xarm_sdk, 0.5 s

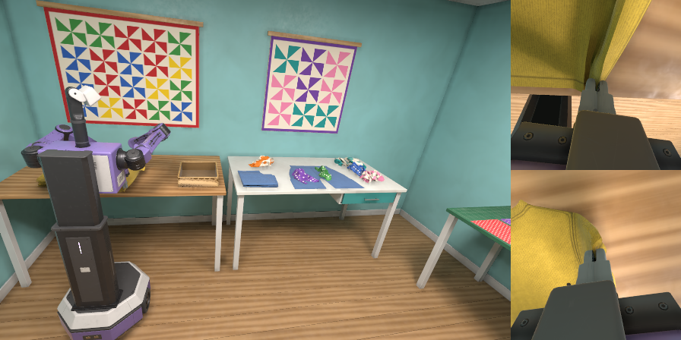R 599 -137 84, 37 -9 -92, 0 -100 10, 3. L 290 -96 37, 0 -19 -98, 5 -98 19, 4. Base. Camera -1315 -672 881, 90 -18 -39, -15 -98 9
right.set_servo_cartesian([598.6, -137.4, 83.6, 174.1, -21.7, 2.3])
right.set_gripper_position(31)
left.set_servo_cartesian([290.2, -95.9, 37.1, 169.1, 0.8, 2.6])
left.set_gripper_position(34)
base.move(0.0, 0.0, 0.0)

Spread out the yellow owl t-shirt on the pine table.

right.set_servo_cartesian([595.2, -79.7, 110.3, 169.3, -23.0, 2.5])
right.set_gripper_position(51)
left.set_servo_cartesian([289.7, -75.6, 47.0, 160.3, 2.1, 2.3])
left.set_gripper_position(0)
